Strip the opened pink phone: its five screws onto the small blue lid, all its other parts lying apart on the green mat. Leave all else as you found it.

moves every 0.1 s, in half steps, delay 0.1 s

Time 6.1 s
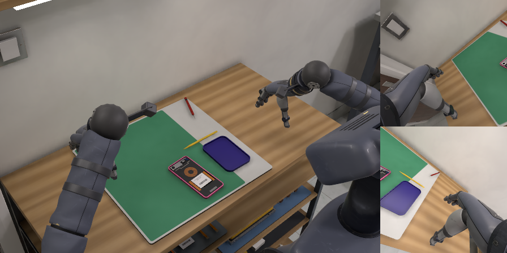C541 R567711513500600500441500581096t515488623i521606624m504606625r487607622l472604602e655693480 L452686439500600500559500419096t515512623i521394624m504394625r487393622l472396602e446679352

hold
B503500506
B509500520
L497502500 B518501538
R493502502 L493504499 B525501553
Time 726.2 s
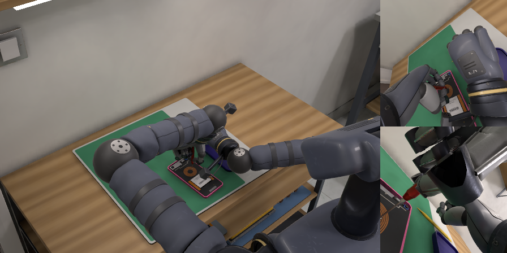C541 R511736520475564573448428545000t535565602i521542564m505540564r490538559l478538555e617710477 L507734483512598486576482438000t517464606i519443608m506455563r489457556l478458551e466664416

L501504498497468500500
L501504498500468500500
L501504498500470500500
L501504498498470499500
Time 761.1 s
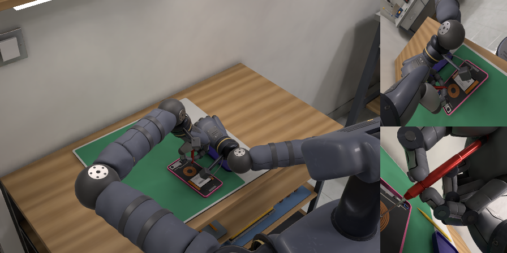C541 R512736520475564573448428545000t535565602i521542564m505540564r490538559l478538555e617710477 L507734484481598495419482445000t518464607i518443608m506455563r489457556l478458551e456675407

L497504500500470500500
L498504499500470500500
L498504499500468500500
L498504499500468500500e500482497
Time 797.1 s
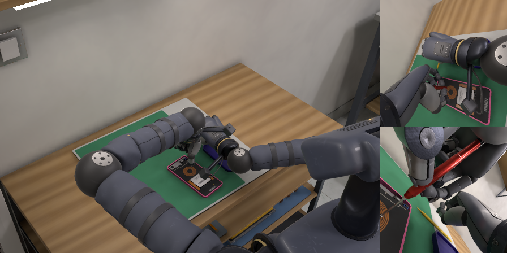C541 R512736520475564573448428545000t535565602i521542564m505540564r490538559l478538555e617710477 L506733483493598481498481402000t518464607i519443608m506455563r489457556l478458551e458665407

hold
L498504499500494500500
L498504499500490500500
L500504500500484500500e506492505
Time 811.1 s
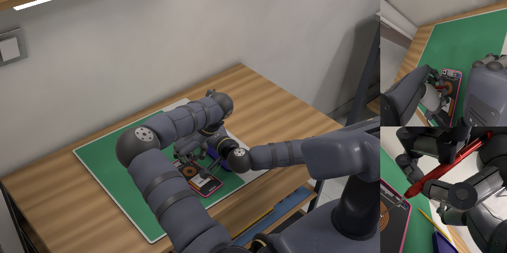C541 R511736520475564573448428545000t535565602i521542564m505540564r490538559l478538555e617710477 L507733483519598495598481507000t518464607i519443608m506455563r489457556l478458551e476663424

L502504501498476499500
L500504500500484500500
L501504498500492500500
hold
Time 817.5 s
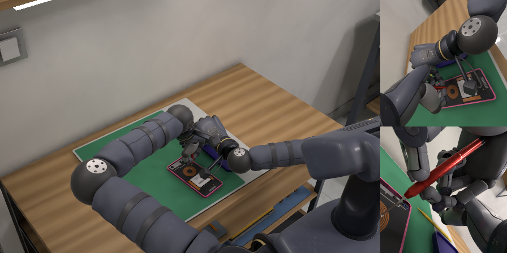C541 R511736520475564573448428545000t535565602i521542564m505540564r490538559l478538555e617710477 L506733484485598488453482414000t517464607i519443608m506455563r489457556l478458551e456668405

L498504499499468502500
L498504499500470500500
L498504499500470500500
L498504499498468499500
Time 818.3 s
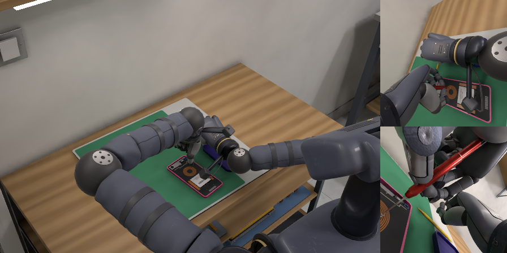C541 R512736520475564573448428545000t535565602i521542564m505540564r490538559l478538555e617710477 L506733483492598482495481402000t517464607i519443608m506455563r489457556l478458551e458664407

hold
hold
hold
hold
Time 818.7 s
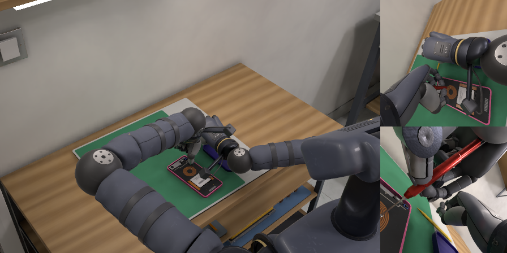C541 R511736520475564573448428545000t535565602i521542564m505540564r490538559l478538555e617710477 L506733483493598482498482402000t517464607i519443608m506455563r489457556l478458551e458664407

hold
L501504498499494502500
L501504498499488502500
L498504499500484500500
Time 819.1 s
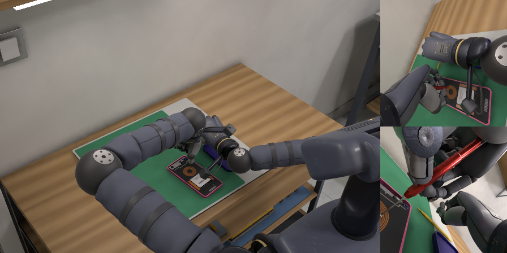C541 R511736520475564573448428545000t535565602i521542564m505540564r490538559l478538555e617710477 L506733483493598482500481402000t517464607i519443608m506455563r489457556l478458551e459664408

L498504499500480500500
L500504497500474500500
L500504497497470500500
L498504499497470500500
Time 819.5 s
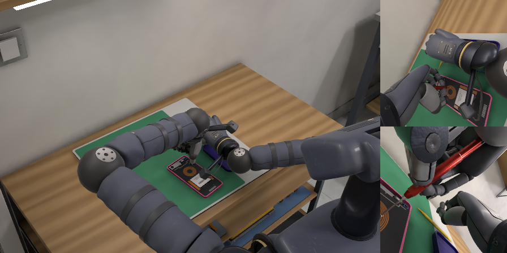C541 R511736520475564573448428545000t535565602i521542564m505540564r490538559l478538555e617710477 L506733483496598481515482403000t517464607i519443608m506455563r489457556l478458551e460663409

L498504499500468500500e514492514
L500504497500468500500
L501504498499468502500
L501504498499468502500
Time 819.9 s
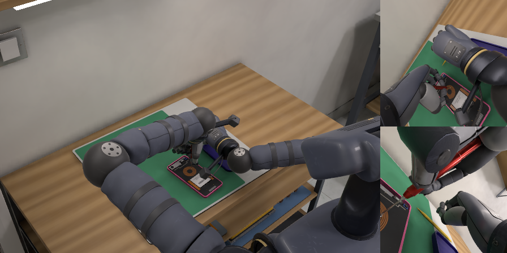C541 R512736520475564573448428545000t535565602i521542564m505540564r490538559l478538555e617710477 L506733483501598481537482409000t517464607i519443608m506455563r489457556l478458551e462662411

L500504497500468500500
L500504497498468499500
L501504498497468500500
L501504498499468502500t502492496i501506497e518494515
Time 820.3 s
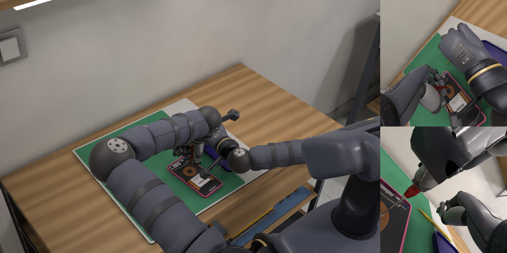C541 R511736520475564573448428545000t535565602i521542564m505540564r490538559l478538555e617710477 L506733483506598481557481420000t517464607i519443608m506455563r489457556l478458551e464662414

L501504498500468500500
L500504497500468500500
L501504498498468499500
L501504498497468500500
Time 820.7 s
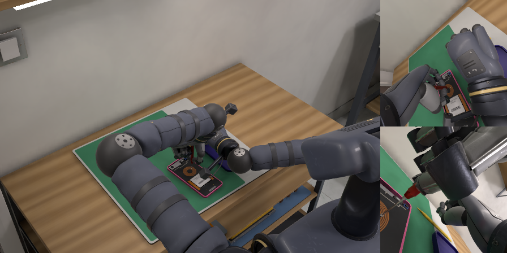C541 R511736520475564573448428545000t535565602i521542564m505540564r490538559l478538555e617710477 L507733483510598483575482436000t518464607i519443608m506455563r489457556l478458551e468661416

L501504498499468502500
L501504498500468500500
L501504498498468499500
L501504498498468499500e517498514
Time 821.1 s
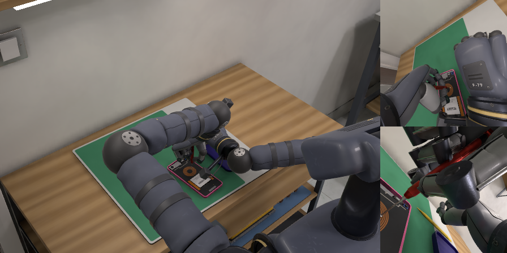C541 R512736520475564573448428545000t535565602i521542564m505540564r490538559l478538555e617710477 L507733483513598486588481456000t518464607i519443608m506455563r489457556l478458551e470662419

L501504498500468500500
L501504498499468502500
L503504500497468500500
L500504500498468499500
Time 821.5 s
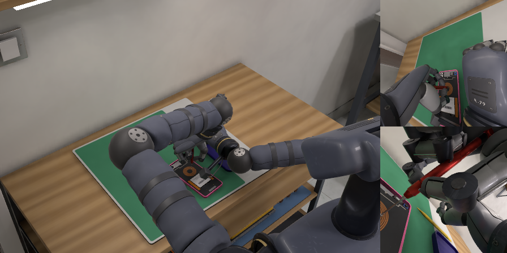C541 R512736520475564573448428545000t535565602i521542564m505540564r490538559l478538555e617710477 L507733482517598489596481478000t518464607i519443608m506455563r489457556l478458551e474661422

L501504498500470500500
L501504498500470500500
L502504501500468500500
L502504501498468499500
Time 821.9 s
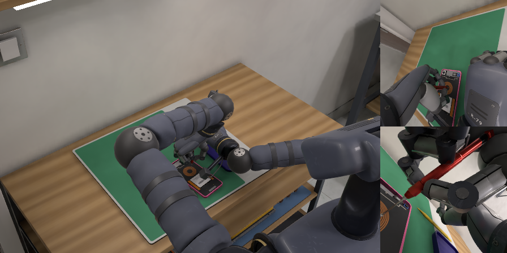C541 R512736520475564573448428545000t535565602i521542564m505540564r490538559l478538555e617710477 L507733483519598493598481500000t518464607i519443608m506455563r489457556l478458551e476663424

L501504498498468499500
L501504498500476500500
L500504500500484500500
L500504500500490500500e506496502
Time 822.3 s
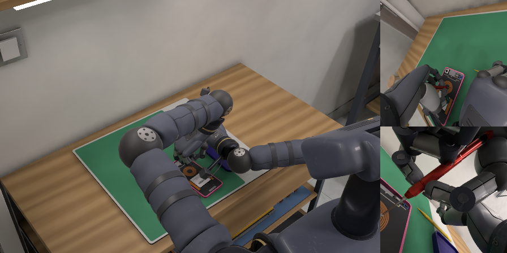C541 R511736520475564573448428545000t535565602i521542564m505540564r490538559l478538555e617710477 L508733483520598498596481522000t518464607i519443608m506455563r489457556l478458551e478664425

hold
hold
hold
hold
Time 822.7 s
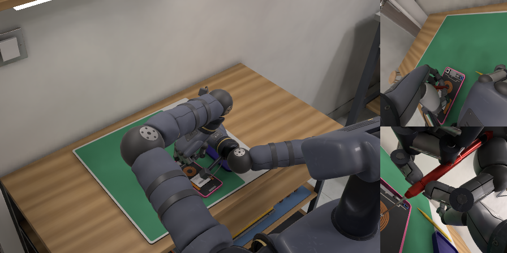C541 R512736520475564573448428545000t535565602i521542564m505540564r490538559l478538555e617710477 L508733483520598499595481526000t518464607i519443608m506455563r489457556l478458551e478664426

hold
hold
hold
hold
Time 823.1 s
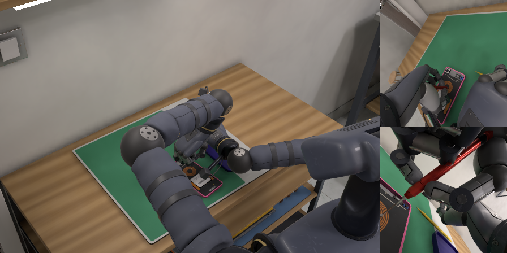C541 R512736520475564573448428545000t535565602i521542564m505540564r490538559l478538555e617710477 L508733483520598499595481526000t518464607i519443608m506455563r489457556l478458551e478664426

L500500500
L500496500498504499500
L500494500498516499500
L500492500500530500500
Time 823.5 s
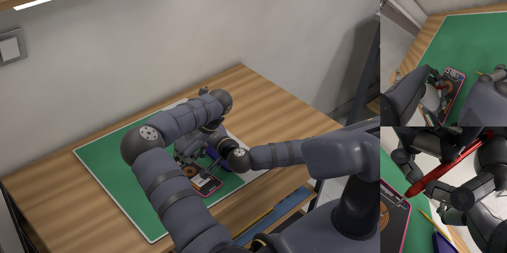C541 R511736520475564573448428545000t535565602i521542564m505540564r490538559l478538555e617710477 L508733483520598498595481525000t518464607i519443608m506455563r489457556l478458551e478664425

L498494499500550500500
L497496500500570500500
L497498503500586500500e469488474
L497498503500594500500
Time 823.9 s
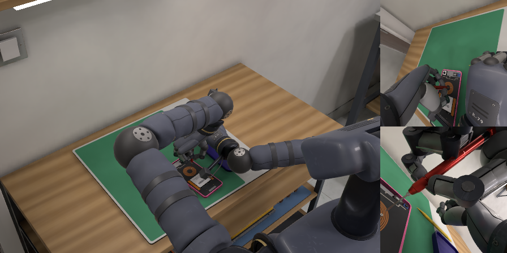C541 R512736520475564573448428545000t535565602i521542564m505540564r490538559l478538555e617710477 L507732483518598491598481489000t518464607i519443608m506455563r489457556l478458551e475662423

L499498502500598500500e460492464
L500500500500598500500
L499500502500598500500
L500500503501598498500e461510462
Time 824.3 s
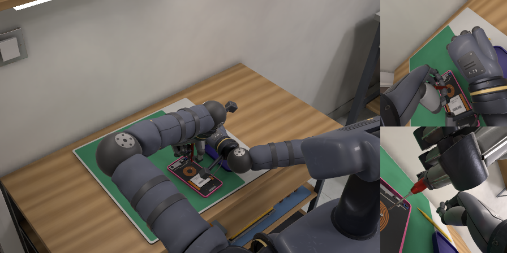C541 R511736520475564573448428545000t535565602i521542564m505540564r490538559l478538555e617710477 L506732483505598480559481421000t518464607i519443608m506455563r489457556l478458551e464661413

L500500503501598498500
L502500501500598500500
L502500501500596500500e475518474
L502500501500594500500
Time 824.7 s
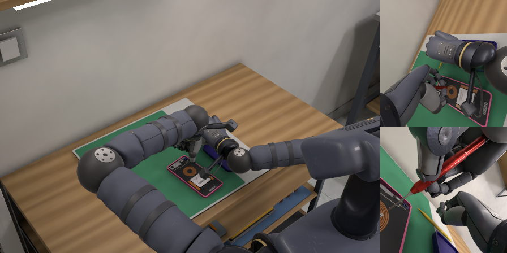C541 R511736520475564573448428545000t535565602i521542564m505540564r490538559l478538555e617710477 L506732483492598481499480402000t518464607i519443608m506455563r489457556l478458551e458664408

L502500501500594500500
L502500501500594500500
L502500501500596500500
L503502500500598500500
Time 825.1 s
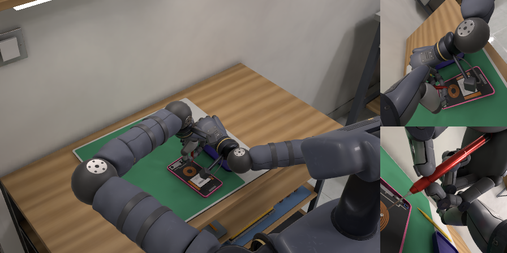C541 R511736520475564573448428545000t535565602i521542564m505540564r490538559l478538555e617710477 L506732484482598490436480426000t518464607i519443608m506455563r489457556l478458551e456670406

L503502500501590498500e516528524
L503502500500576500500
L503502500500558500500
L503502500500540500500
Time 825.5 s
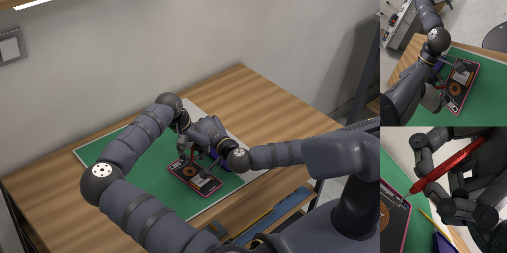C541 R511736520475564573448428545000t535565602i521542564m505540564r490538559l478538555e617710477 L506732485480598503404481481000t518464607i519443608m506455563r489457556l478458551e459677411

L498502499500520500500
L500500500500504500500
L500500500500494500500
L500502500499490502500
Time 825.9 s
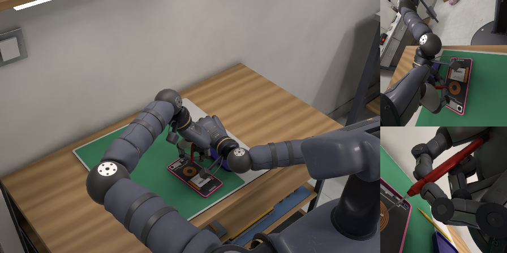C541 R511736520475564573448428545000t535565602i521542564m505540564r490538559l478538555e617710477 L507733485481598507402481499000t518464607i519443608m506455563r489457556l478458551e461678413

L500502500502488501500
L500500500502486501500
L498500499500486500500t500493497i501506496e494492492
L500500500500488500500
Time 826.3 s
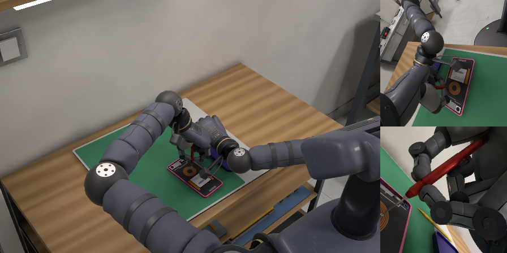C541 R511736520475564573448428545000t535565602i521542564m505540564r490538559l478538555e617710477 L507733485480598505402481490000t518464607i519443608m506455563r489457556l478458551e460678412

L500502500500488500500
L500502500500488500500
hold
L498502499500498500500
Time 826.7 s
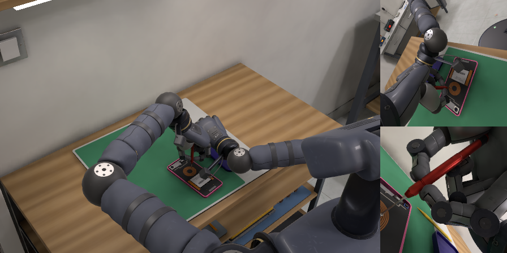C541 R512736520475564573448428545000t535565602i521542564m505540564r490538559l478538555e617710476 L507733485480598503404481481000t518464607i520444608m506455563r489457556l478458551e459677411

hold
hold
hold
hold
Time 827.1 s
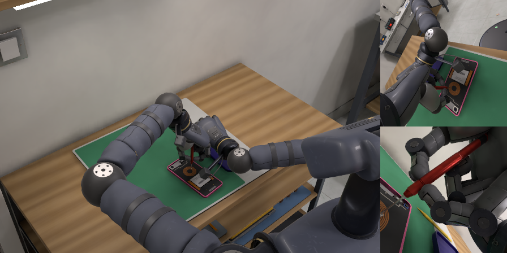C541 R511736520475564573448428545000t535565602i521542564m505540564r490538559l478538555e617710476 L507733485480598503404481480000t518464607i520444608m506455563r489457556l478458551e459677411

hold
L502500501500498500500
L502500501500496500500
L502500501500496500500
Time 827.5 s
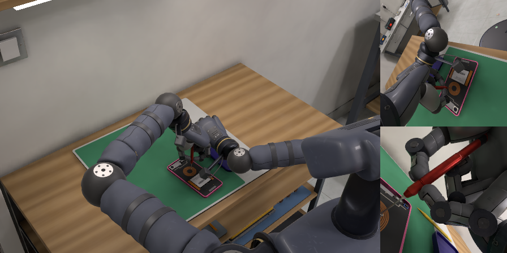C541 R511736520475564573448428545000t535565602i521542564m505540564r490538559l478538555e617710476 L507733485480598503404481479000t518464607i520444608m506455563r489457556l478458551e459677411

hold
L500502500500498500500
hold
hold
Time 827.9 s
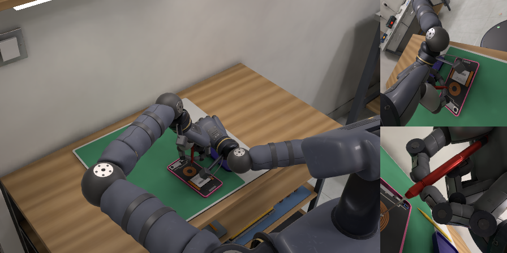C541 R511736520475564573448428545000t535565602i521542564m505540564r490538559l478538555e617710476 L507733485480598503405481477000t518464607i520444608m506455563r489457556l478458551e459677411

hold
L500502500500496500500
L500502500500490500500
L500504500500486500500t501492495i500505497
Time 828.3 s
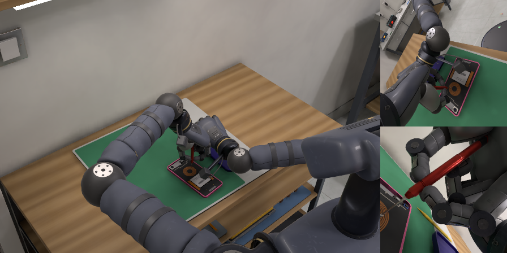C541 R511736520475564573448428545000t535565602i521542564m505540564r490538559l478538555e617710476 L507733485480598502405481476000t518464607i520444608m506455563r489457556l478458551e459677410

L498504499500480500500
L497504500500474500500
L497504500500472500500e492488488
L497504500500470500500
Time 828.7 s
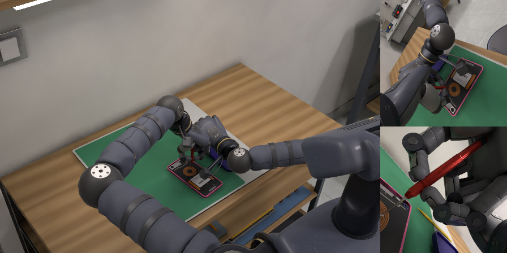C541 R511736520475564573448428545000t535565602i521542564m505540564r490538559l478538555e617710476 L507733485480598499409481462000t518464606i519444607m506455563r489457556l478458551e458676409

L497504500500470500500
L497504500500468500500
L498502499500468500500
L498504499500470500500
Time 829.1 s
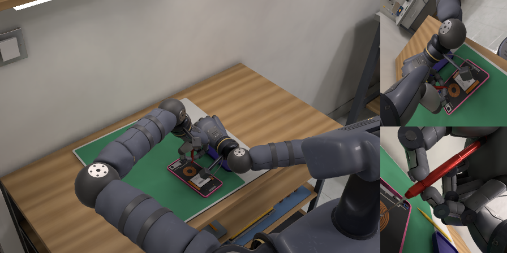C541 R512736520475564573448428545000t535565602i521542564m505540564r490538559l478538555e617710477 L506734485480598495420481443000t519464606i519443607m506455563r489457556l478458551e456673407

L497504500500470500500e498480493
L498504499500468500500
L498504499500468500500
L498504499500470500500
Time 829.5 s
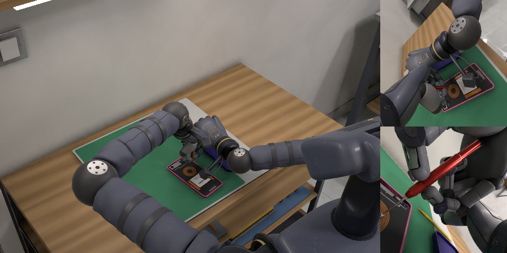C541 R512736520475564573448428545000t535565602i521542564m505540564r490538559l478538555e617710477 L506734484482598491435481426000t519464606i519443607m506455563r489457556l478458551e456670406

L498504499500470500500
L498504499500470500500
L498504499499470502500
L498504499499468502500
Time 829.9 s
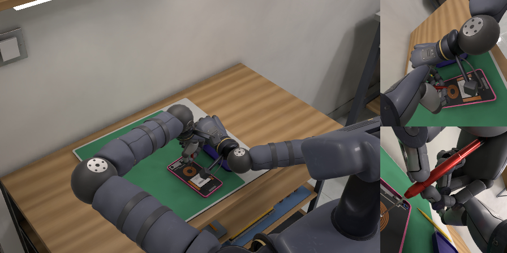C541 R512736520475564573448428545000t535565602i521542564m505540564r490538559l478538555e617710477 L506734484485598487453482413000t519464606i519443607m506455563r489457556l478458551e456668405

L498504499500468500500
L498504499500470500500
L498504499500470500500
L498504499500468500500e508486506
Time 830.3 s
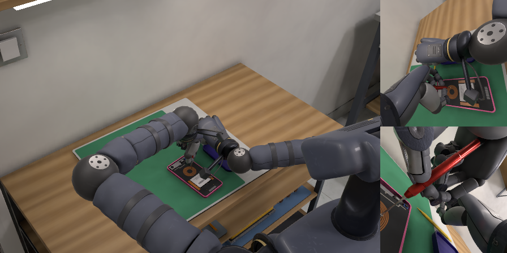C541 R512736520475564573448428545000t535565602i521542564m505540564r490538559l478538555e617710477 L506734484488598484474481405000t519464606i519443607m506455563r489457556l478458551e457666406

L498504499499470502500
L498504499499476502500t500492496i501505498
L498504499500484500500
L498504499500492500500
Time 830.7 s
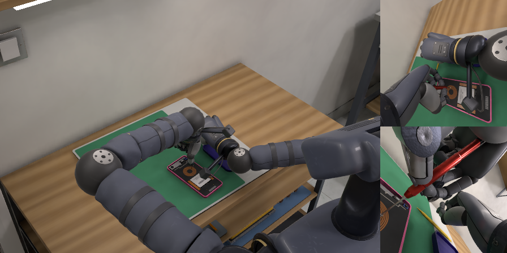C541 R512736520475564573448428545000t535565602i521542564m505540564r490538559l478538555e617710477 L506734484492598482495481402000t519464606i519443607m506455563r489457556l478458551e458664407

hold
L500504500
hold
hold
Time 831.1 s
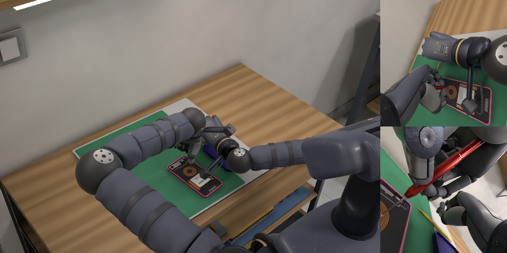C541 R512736520475564573448428545000t535565602i521542564m505540564r490538559l478538555e617710477 L506733484492598482498482402000t518464606i519443607m506455563r489457556l478458551e458664408

hold
L500504500498494499500
L498504499498490499500
L498504499499484502500
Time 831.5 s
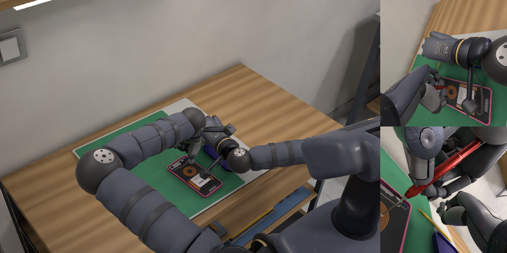C541 R511736520475564573448428545000t535565602i521542564m505540564r490538559l478538555e617710477 L506733484493598481500481402000t518464606i519443607m506455563r489457556l478458551e459664408

L501504498499480502500
L500504497500474500500
L498504499500470500500
L498504499500468500500
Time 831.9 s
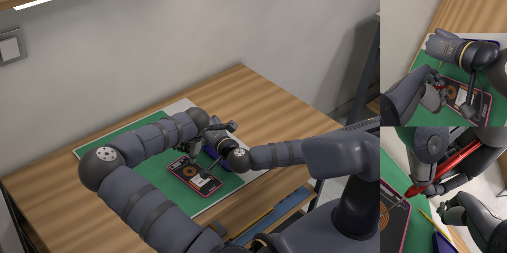C541 R512736520475564573448428545000t535565602i521542564m505540564r490538559l478538555e617710477 L506733483496598480515481403000t518464606i519443607m506455563r489457556l478458551e460663409

L500504497499468502500e512488510
L501504498499468502500
L500504500500468500500
L500504497500468500500
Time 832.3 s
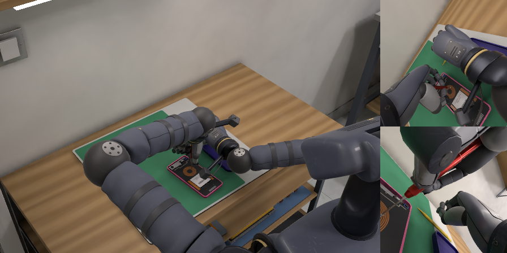C541 R512736520475564573448428545000t535565602i521542564m505540564r490538559l478538555e617710477 L506733483500598480537481409000t518464606i519443607m506455563r489457556l478458551e462661411

L500504497500468500500
L500504500497468500500
L500504500497468500500
L501504498500468500500
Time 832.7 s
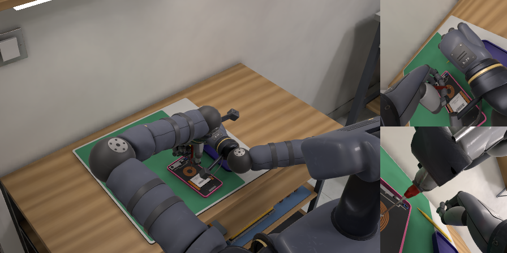C541 R512736520475564573448428545000t535565602i521542564m505540564r490538559l478538555e617710477 L506733483506598481557481420000t518464606i519443607m506455563r489457556l478458551e465661414

L500504497500468500500e515494513
L500504497500468500500
L501504498499468502500
L501504498497468500500
